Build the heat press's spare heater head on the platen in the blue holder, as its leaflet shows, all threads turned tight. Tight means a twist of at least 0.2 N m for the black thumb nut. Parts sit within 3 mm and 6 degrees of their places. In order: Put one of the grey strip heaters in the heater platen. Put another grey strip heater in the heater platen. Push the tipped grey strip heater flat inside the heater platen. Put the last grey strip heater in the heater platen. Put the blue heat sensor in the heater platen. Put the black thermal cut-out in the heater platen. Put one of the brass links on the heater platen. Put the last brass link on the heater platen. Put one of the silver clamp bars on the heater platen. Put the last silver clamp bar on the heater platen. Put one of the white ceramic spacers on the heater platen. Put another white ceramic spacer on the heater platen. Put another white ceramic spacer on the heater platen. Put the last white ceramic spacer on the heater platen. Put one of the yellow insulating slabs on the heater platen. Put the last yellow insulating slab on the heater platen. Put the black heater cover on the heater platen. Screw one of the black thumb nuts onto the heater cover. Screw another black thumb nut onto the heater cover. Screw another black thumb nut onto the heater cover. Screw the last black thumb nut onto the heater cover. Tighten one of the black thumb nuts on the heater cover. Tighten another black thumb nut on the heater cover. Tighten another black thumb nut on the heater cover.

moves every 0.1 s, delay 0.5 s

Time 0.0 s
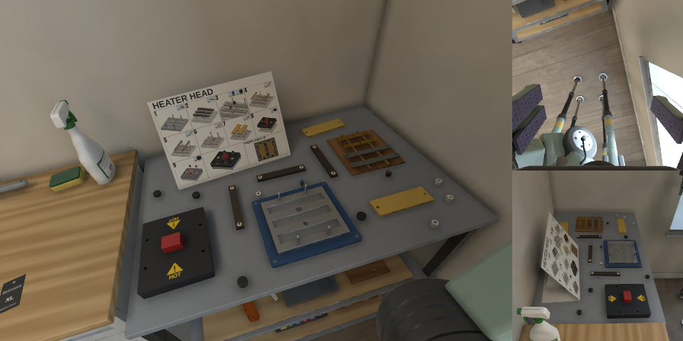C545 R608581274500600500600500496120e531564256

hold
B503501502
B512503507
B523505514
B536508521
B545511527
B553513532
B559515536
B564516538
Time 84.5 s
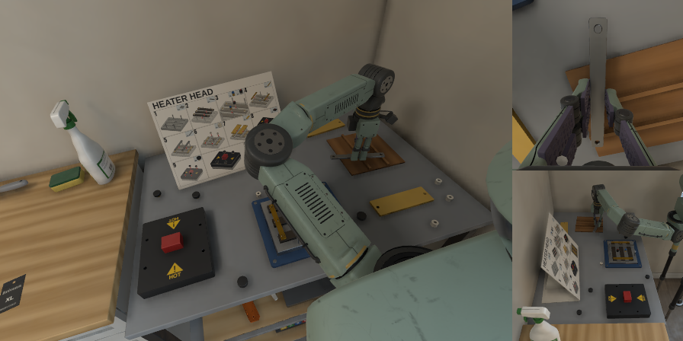C545 R563639399500600501515499599017e490585341

R459491462499524500500e473512455
R459491463499524500500e478501448
R459491463499525500500e482500446
R458490462499525501500e486497442
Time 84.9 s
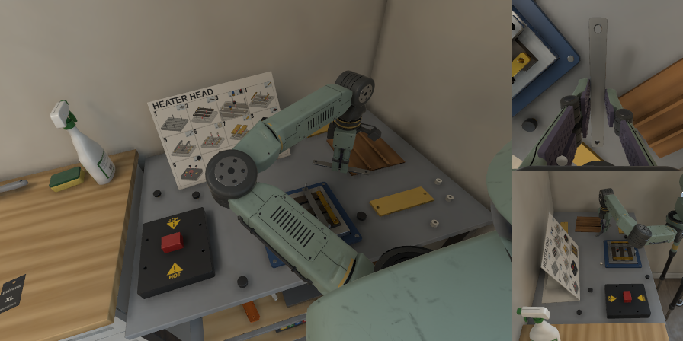C545 R545635383500600501548499588017e474588324

R459492462499524501500e491496441
R463495466499522500500e495498445
R470500472499519500500e498501454
R478508480499513500500e501499465
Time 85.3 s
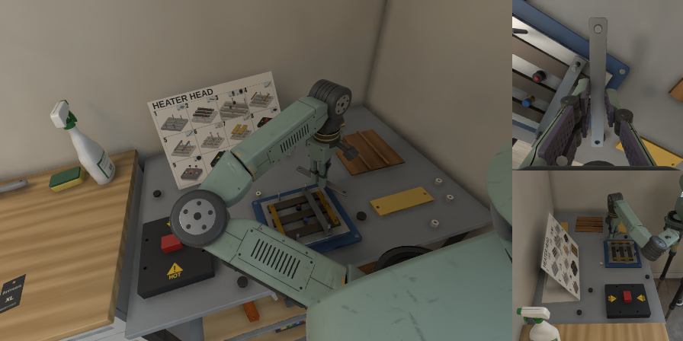C545 R530631370500600501573499568017e465590309

R486513488499508500500e500502478
R494510494
hold
R500500500
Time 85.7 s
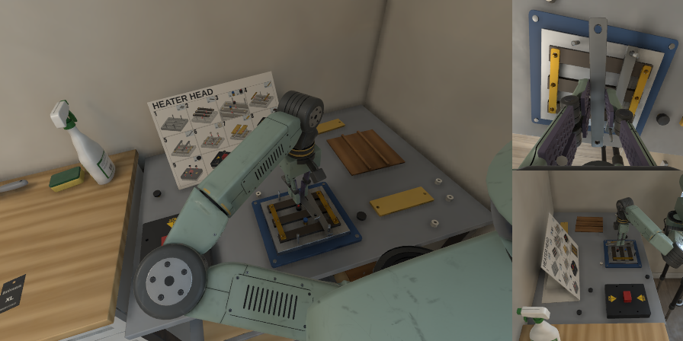C545 R513628354500600501592499539017e460590284

hold
hold
R500502500
R500504500
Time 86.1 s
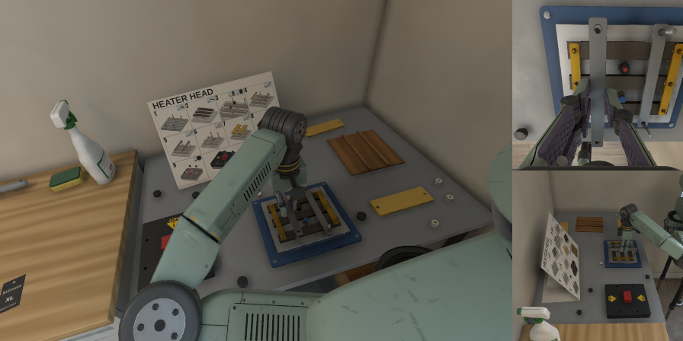C545 R506632348500600500597499526017e460591273

R500505500500501500500
R500505500
R500505500
R500505500
R500505500
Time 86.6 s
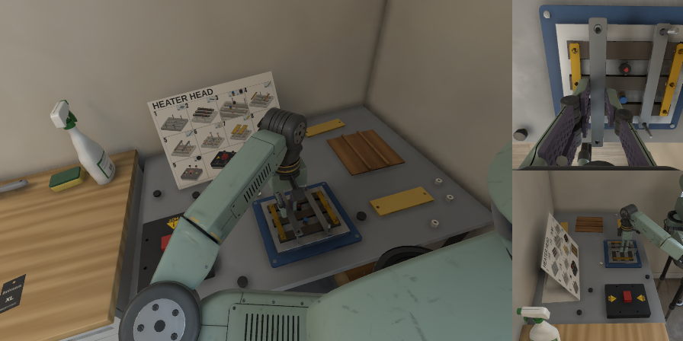C545 R506633348500600500597500526017e460592273

R500505500
R500504500
R500505500
R500506500
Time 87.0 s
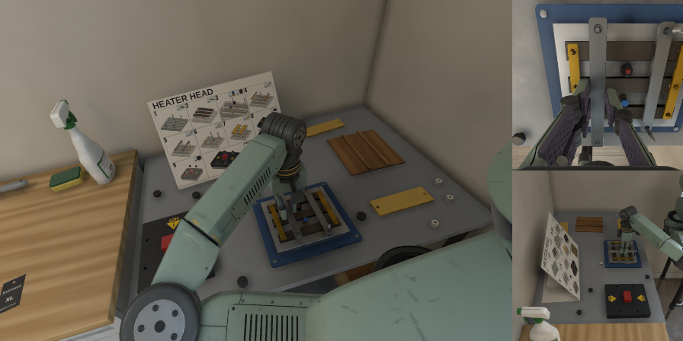C545 R506635348500600500597500525017e459593273

R500505500
R500504500
R500505500
R500505500
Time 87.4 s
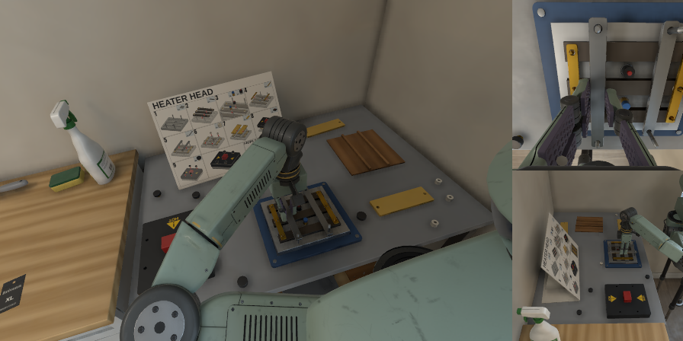C545 R506638348500600500597500525017e459594273

R500505500
R500505500
R500505500
hold
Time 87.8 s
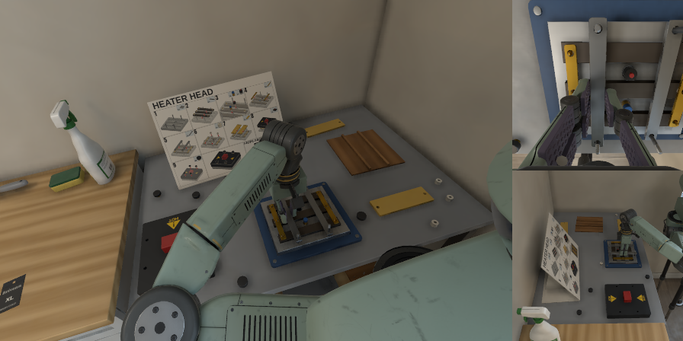C545 R506640348500600500597500525017e459596273

R500501500500500500510
R500501500500500500505
hold
hold
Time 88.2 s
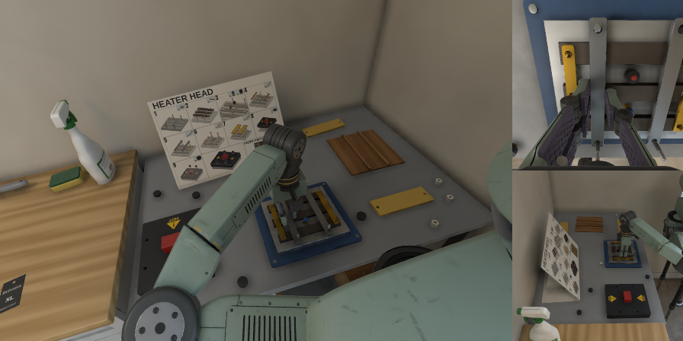C545 R506643348500600500597500525017e458597273

hold
hold
R501489501
R507478502500500500506
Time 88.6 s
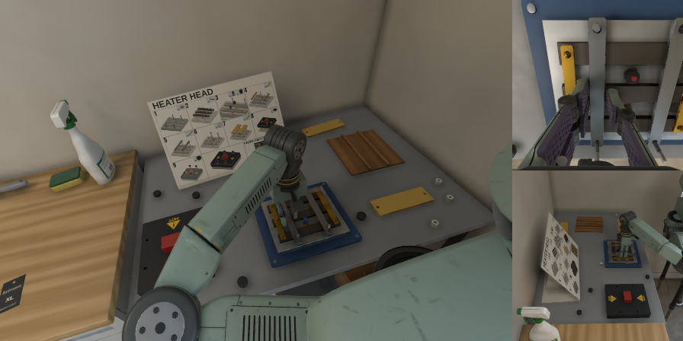C545 R506643348500600500597500525022e458597273

R524479507e505478519
R541489511
R551496514
R554500514
R555502514e513488554
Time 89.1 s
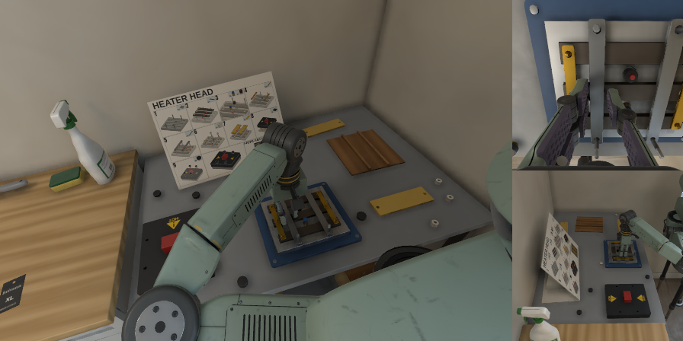C545 R506639349500600500597500525023e458596273

R555502514e515496558
R554502515e520497558
R553502515e523503559
R554502514e528501557
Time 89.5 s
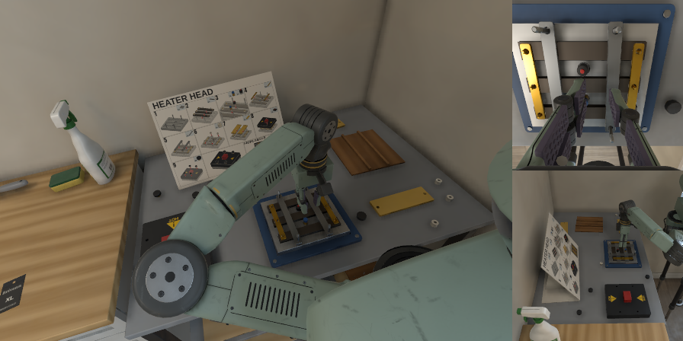C545 R527635354500600500597500525028e463585291

R554502514e532504556
R554502515e536506554
R553503515e539502547
R553503514e542499541
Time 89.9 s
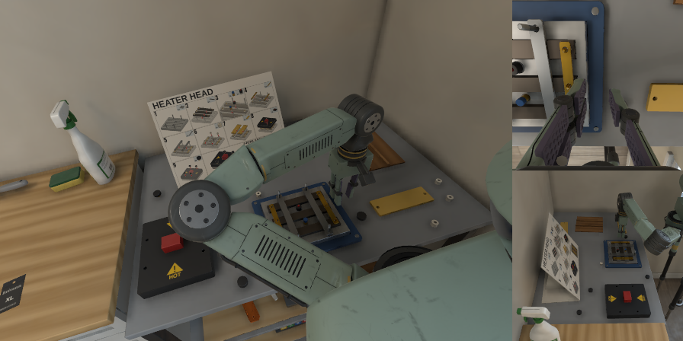C545 R547636359499600500597501525028e469583310

R553502514e544508541
R553502515e546510538
R553502515
R554502515
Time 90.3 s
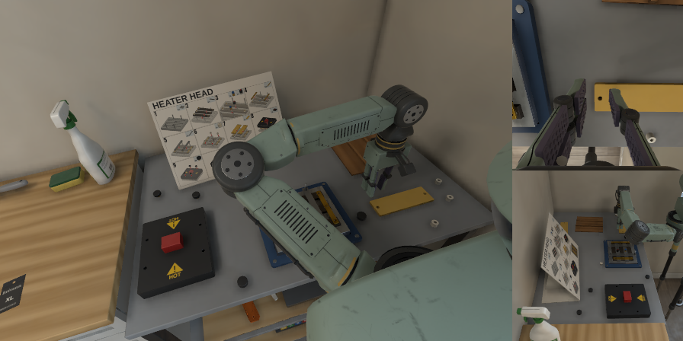C545 R573637365500600499597500525028e488584338

R553502515
R549505514
R541507511
R530511508
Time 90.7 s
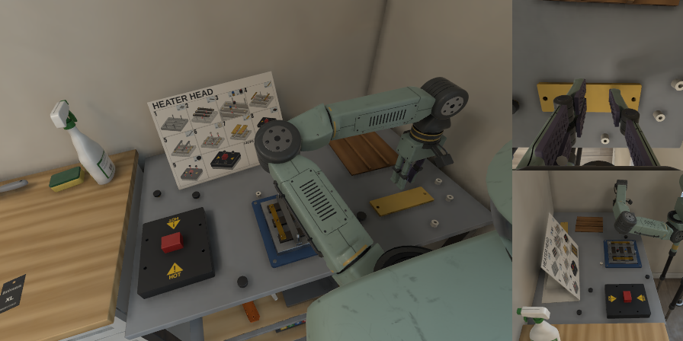C545 R596638371500600499597500525028e508586354

R518513506
R507510504
R502503502
R500500500
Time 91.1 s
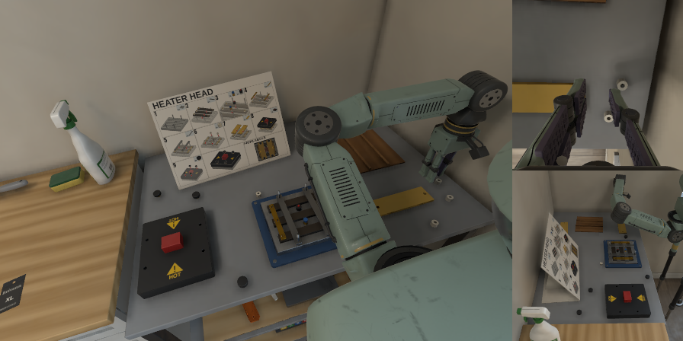C545 R617640376500600499597501525028e528586361

hold
R499501500
R499506500
R499512500
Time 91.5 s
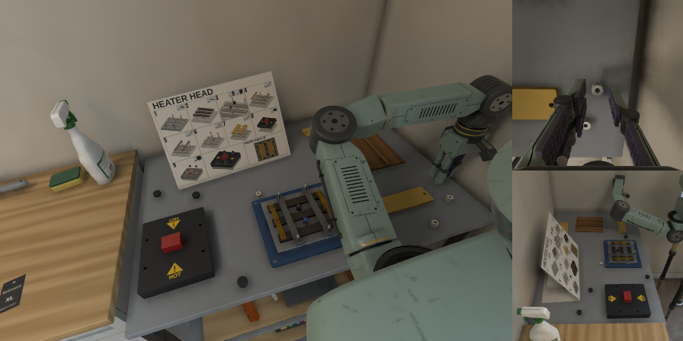C545 R622643377500600500597500525028e533588363

R500514500
R500513500
R500508500
R500502500
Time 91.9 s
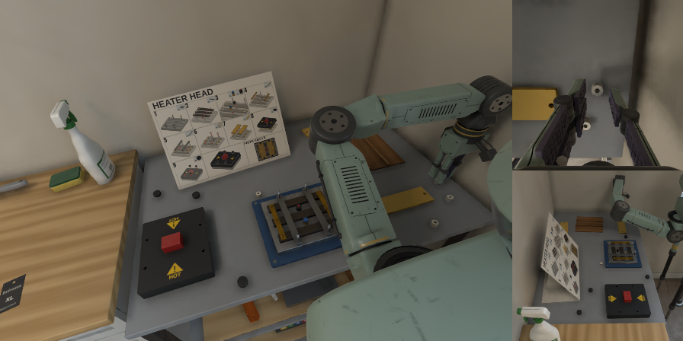C545 R622644377500600500597500525028e532588363

hold
R500500499500499501481
R500500500
R500500500500500500500
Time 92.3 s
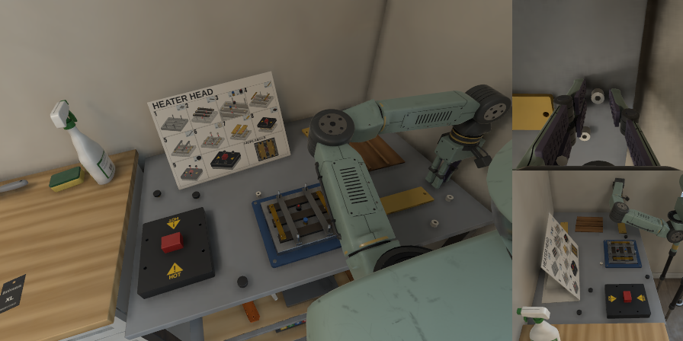C545 R622649377500600500597500525028e532590364

hold
hold
hold
hold
hold
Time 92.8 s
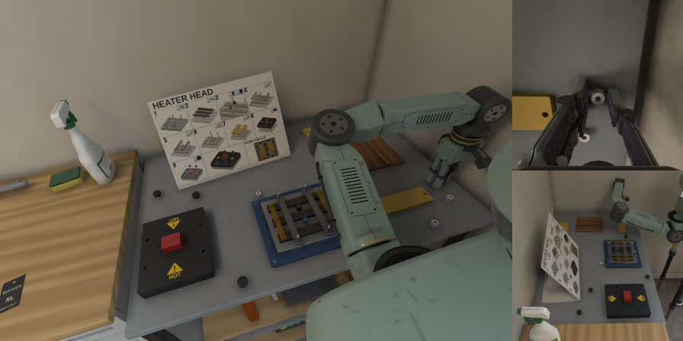C545 R622649377499600500597500526020e533590364

R490493500
R477486499
R462483497
R452487496
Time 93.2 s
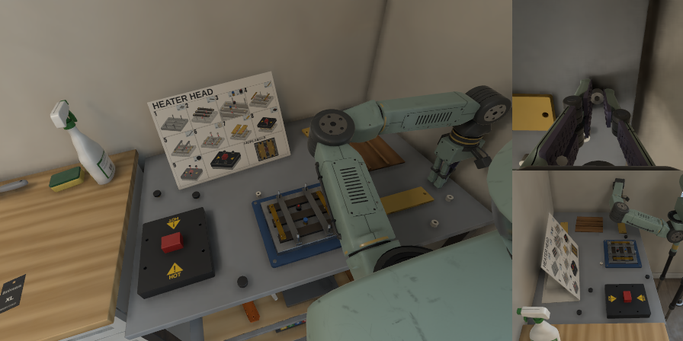C545 R622649377500600500597500526013e532590364

R448490496
R446491497
R446491497
R447491496
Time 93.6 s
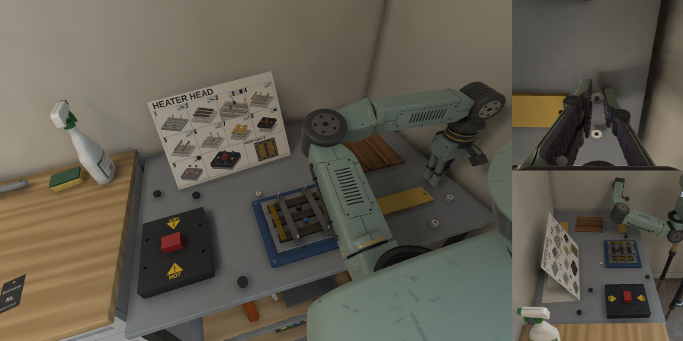C545 R613645377500600501597500526013e523588361

R446491496
R446492496
R445492496
R447491496
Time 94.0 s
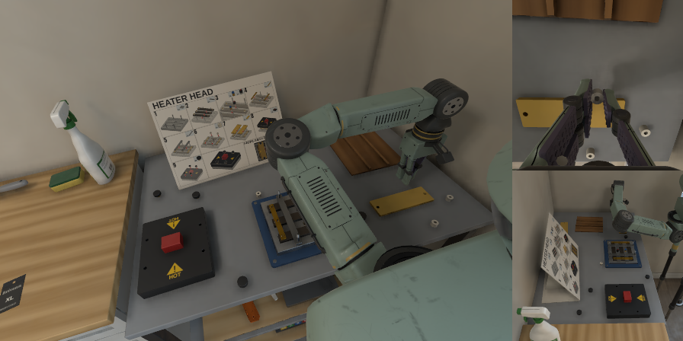C545 R590640376501600501597499526013e503588352

R447491496
R446491497
R446492497e475496458
R447492497e479488455
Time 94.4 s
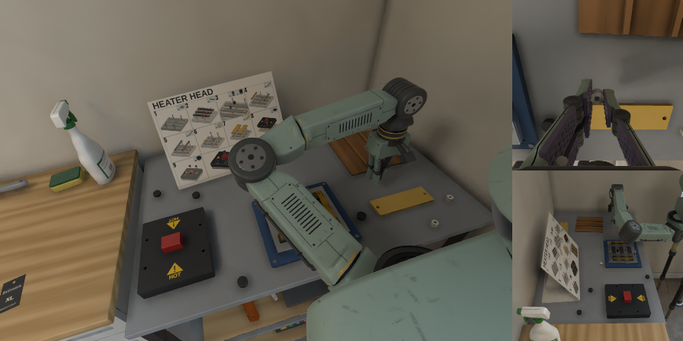C545 R567637374501600501597499526013e485590339

R448492496e482495459
R453494497e485503467
R465500498e491499474
R476503498e496491479
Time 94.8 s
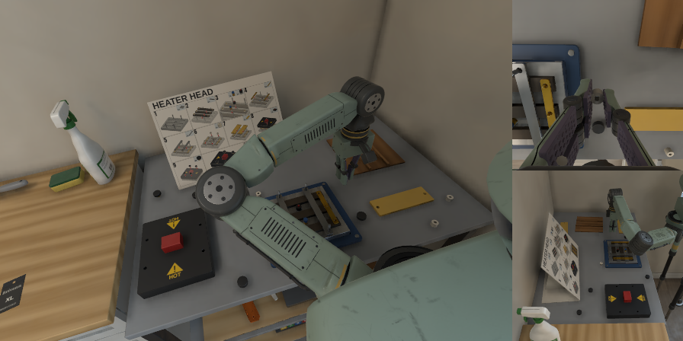C545 R544633373501600500597499526013e472592323

R488503499e499491487
R495501500
hold
hold
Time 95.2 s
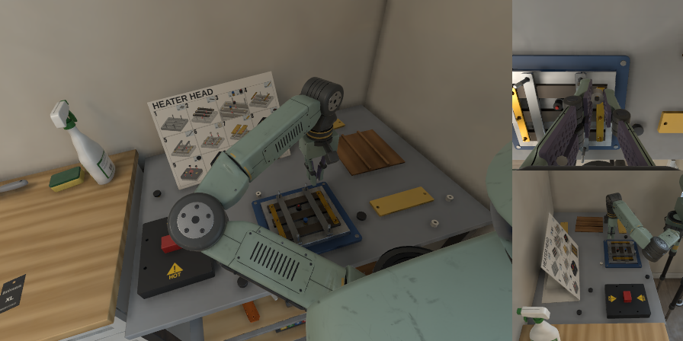C545 R525631372500600500597499526013e465591308

hold
R501502500
R501505500
R500506500
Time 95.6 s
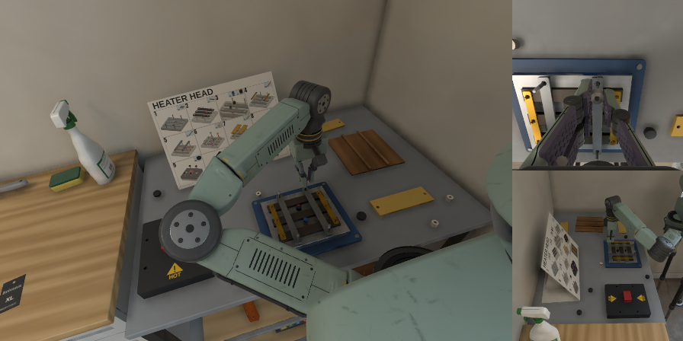C545 R521632372500600500597500526013e465589304

R500505500
R500505500
R500505500
R500505500
R500505500
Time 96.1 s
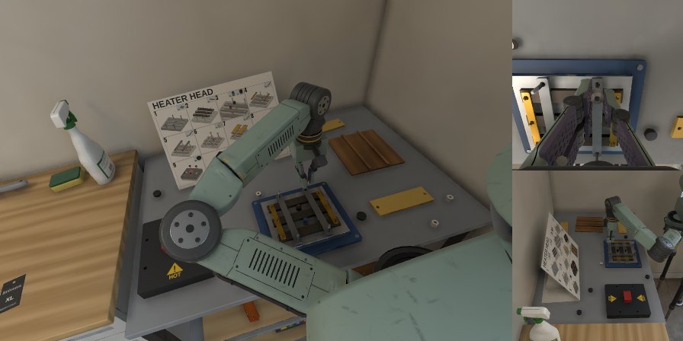C545 R522633372500600500597500526013e464589304

R500505500
R500506500
R500505500
R500505500
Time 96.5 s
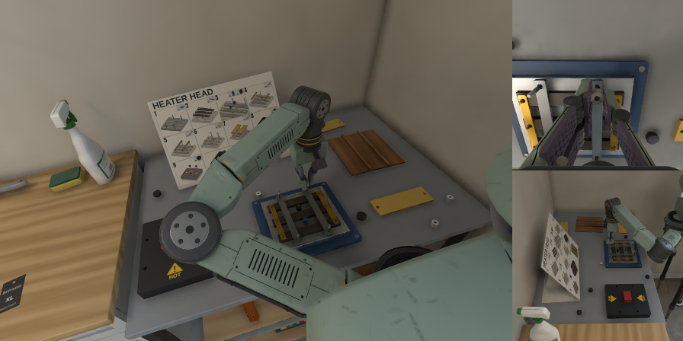C545 R522635372500600500597500526013e464590304

R500505500
R500505500
R500505500
R500505500
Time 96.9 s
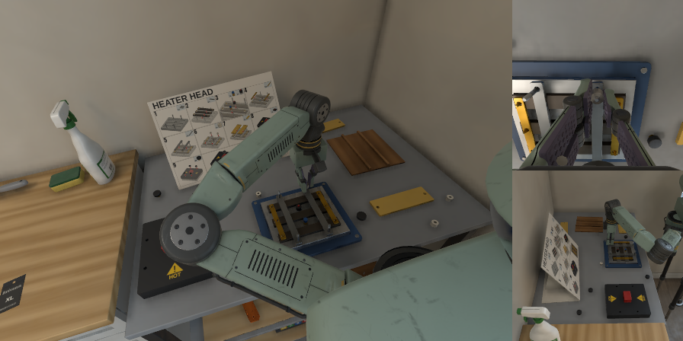C545 R522638372500600500597500526013e464592304

R500504500
R500502500500500500512
hold
hold
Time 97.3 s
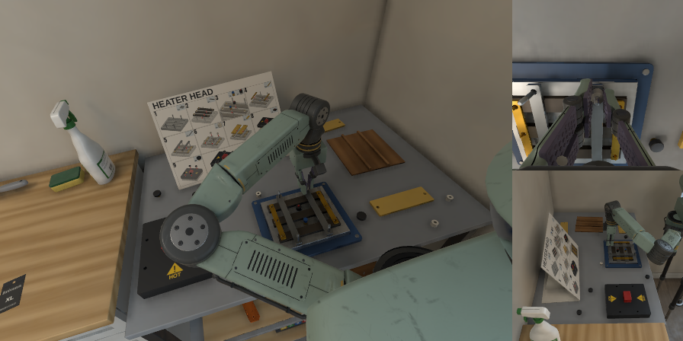C545 R522640372500600500597500526013e463593304

hold
hold
hold
R500488500
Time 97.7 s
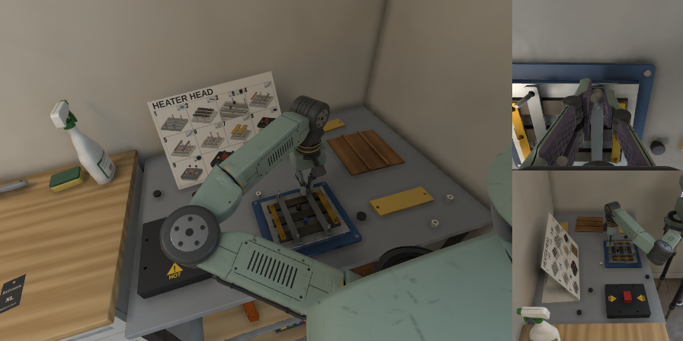C545 R522641372500600500597500526020e463593304

R502476500
R511468499
R522469498500500500503
R537482497
R549498496e516483525
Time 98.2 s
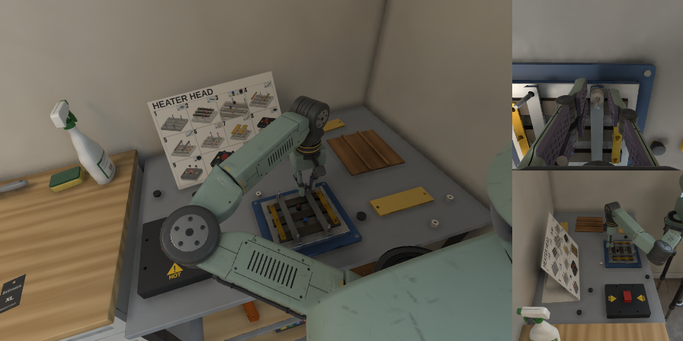C545 R522640372500600500597500526025e463592304

R554508495e519485529
R554509495e520490532
R554508495e521504541
R554508495e524505542
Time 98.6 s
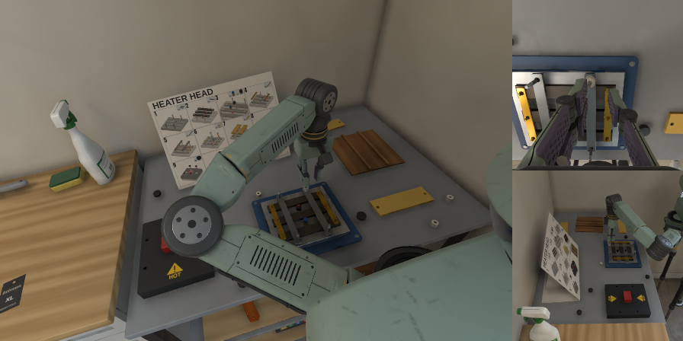C545 R528628371500600500597500526028e468585309

R554509495e528500539
R554508495e532506542
R554508495e535507541
R554509495e539502536
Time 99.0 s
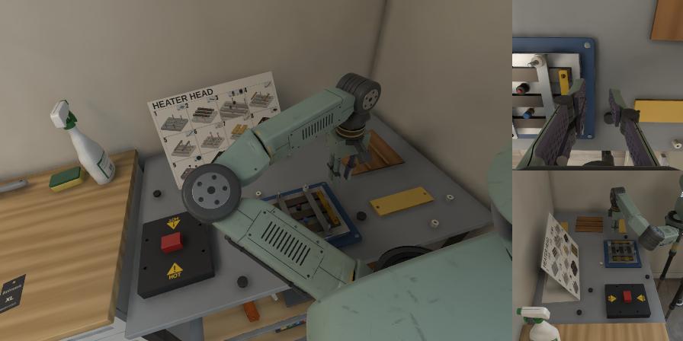C545 R551630369499600500597501526028e477581323

R553507496e541509536
R553507496e544510534
R553508496e546503528
R553508495
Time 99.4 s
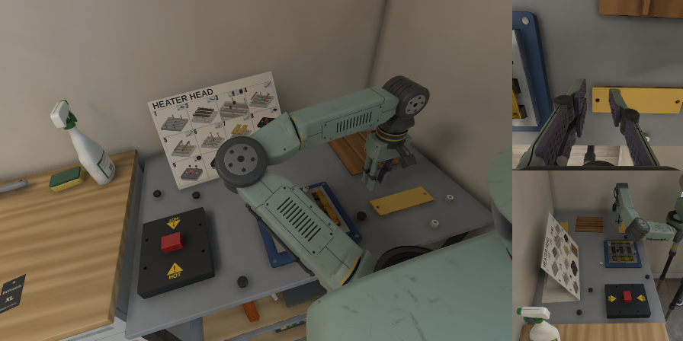C545 R574634366499600500597501526028e491583341

R551508495
R545509496
R533510497
R522510498
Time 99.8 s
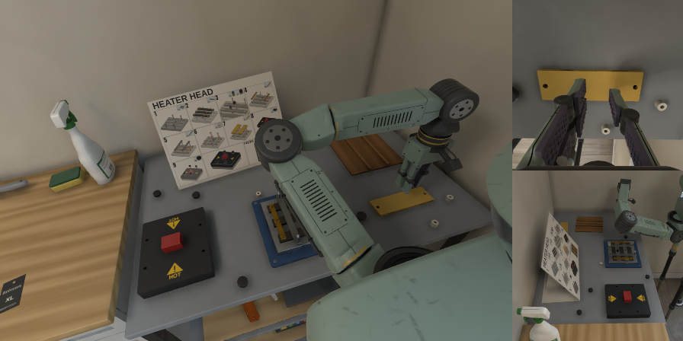C545 R597637364499600500597501526028e511585355

R511507500
hold
hold
hold
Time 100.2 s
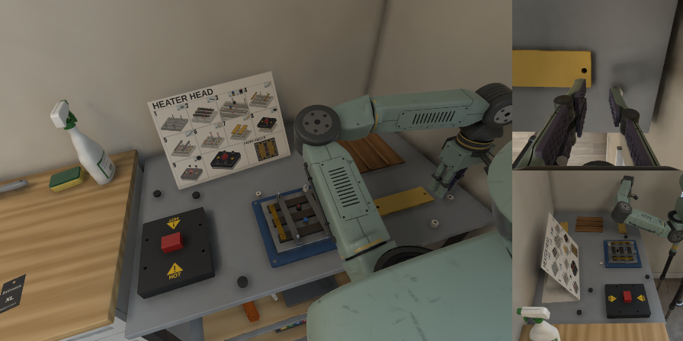C545 R615640362499600500597501526028e526584360

R500506500
R500512500
R500515500
R500512500
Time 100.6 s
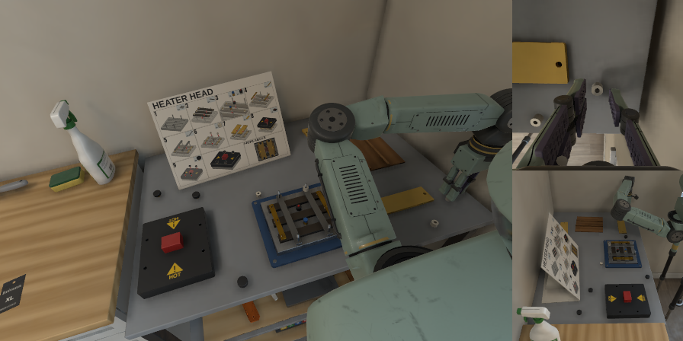C545 R621643361500600500597500526028e531585362

R500507500
hold
hold
R500500500500500500481
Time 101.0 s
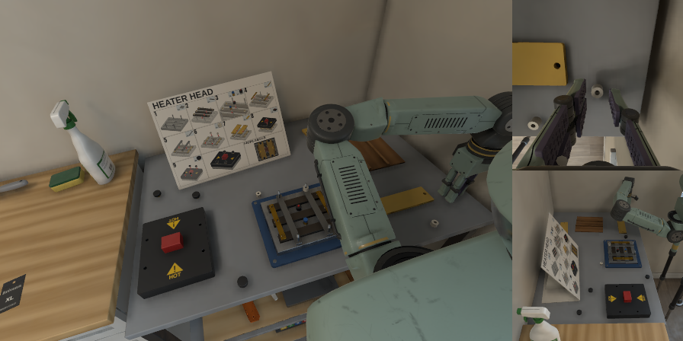C545 R621646361500600500597500526028e531586362

hold
hold
hold
hold
hold
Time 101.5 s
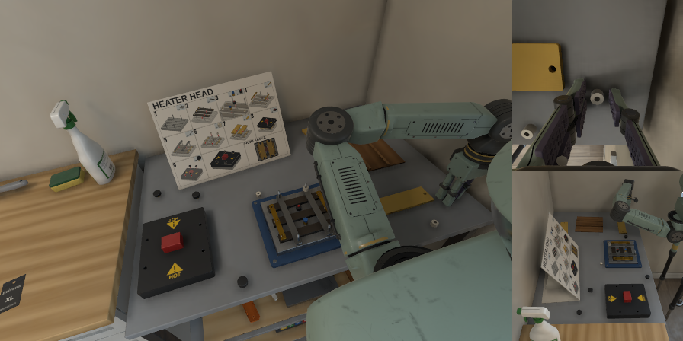C545 R621649361500600500597500526028e531588363

hold
hold
R489492497
R476485493
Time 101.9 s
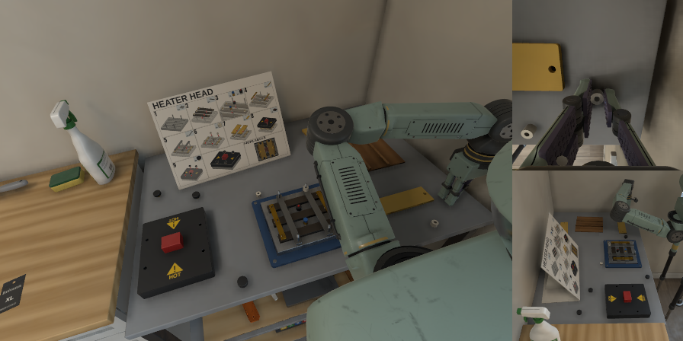C545 R621649361500600500597500526014e531588363

R461483488
R452487485
R446489484
R446490484
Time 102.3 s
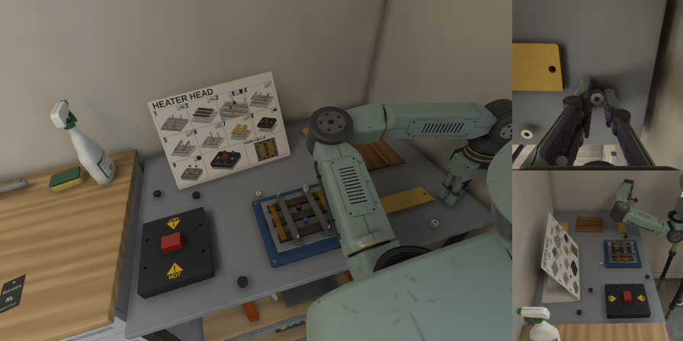C545 R620648361500600500597500526014e530587362

R445490484
R446490484
R445490483
R447491484
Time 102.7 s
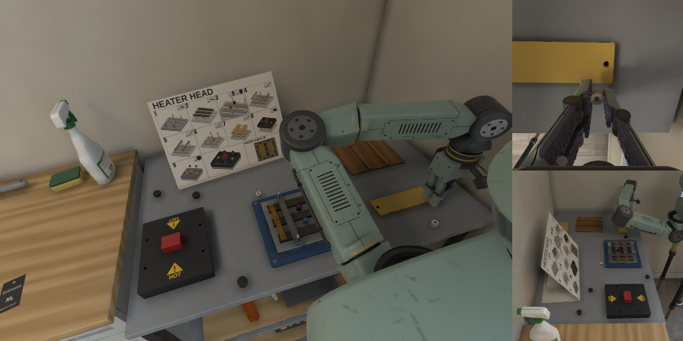C545 R604642356501600501597499526014e516585357

R445490484
R446490484e458507446
R445490483e461499434
R447490484e468495429
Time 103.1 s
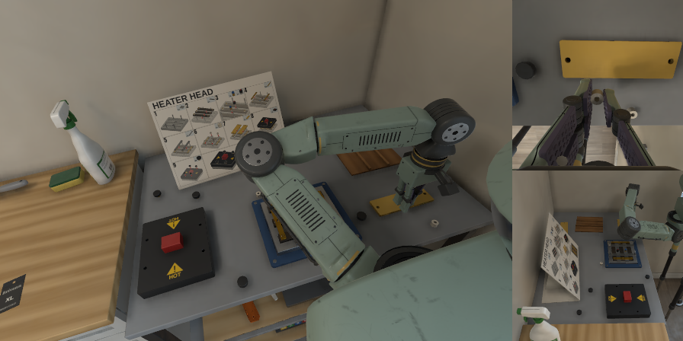C545 R581638350501600501597499526014e493587345

R447491484e474496425
R451493485e482499431
R462498489e489500444
R475503493e496497460
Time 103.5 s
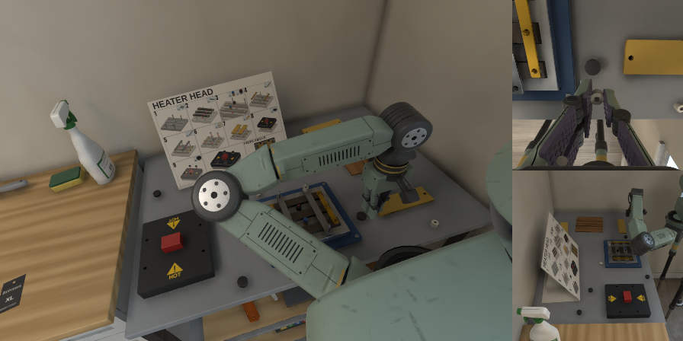C545 R555633342501600501597499526014e469592319

R487504496e499496477
hold
hold
hold
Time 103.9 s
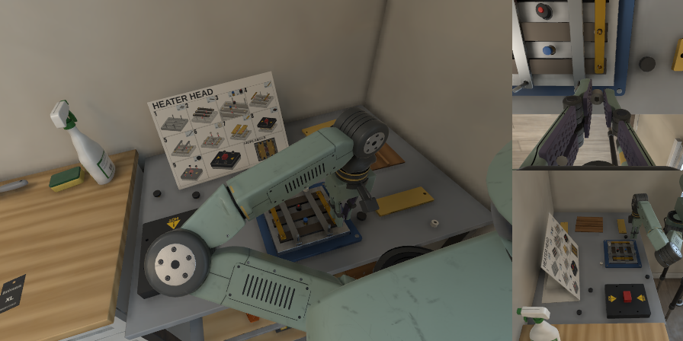C545 R536631337501600501597499526014e461592295

hold
hold
R500502501
R500504501
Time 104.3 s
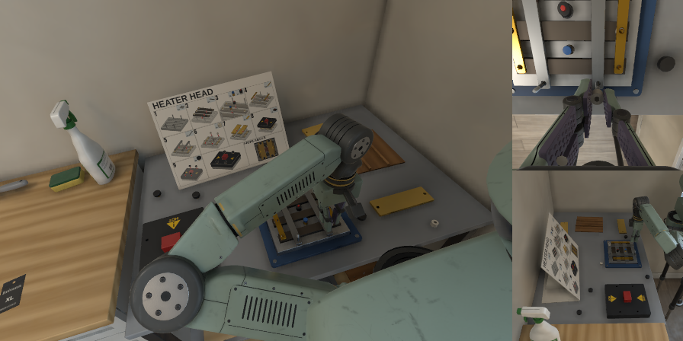C545 R531632336500600500597500526014e460591284

R500505500
R500505500
R500505500
R500505500
R500505500
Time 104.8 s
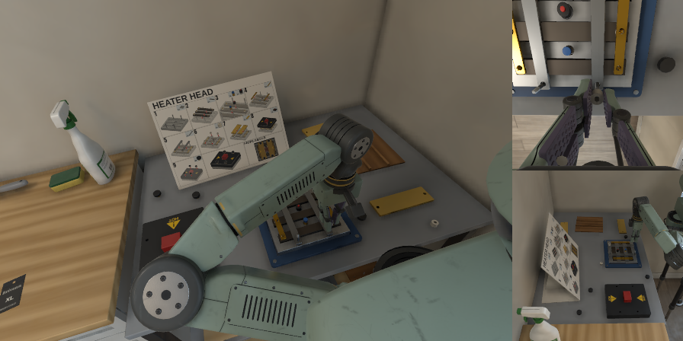C545 R531633336500600500597500526014e460591284

R500505500
R500505500
R500505500
R500505500
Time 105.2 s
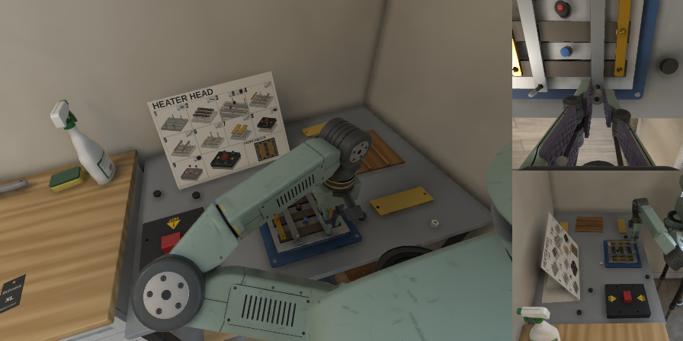C545 R531635336500600500597500526014e460593284

R500506500
R500506500
R500505500
R500505500
